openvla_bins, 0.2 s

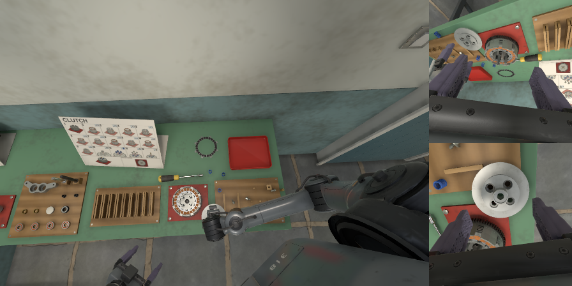R -2 333 847, -1 25 97, 9 96 -25, 91. L -234 399 665, 29 -13 95, -86 -46 20, 94. Base. Head -39 69. Camera 1774, 0 -36 -93

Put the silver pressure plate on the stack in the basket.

128 132 143 128 128 128 247 128 128 128 128 128 128 254 128 128 128 128 128
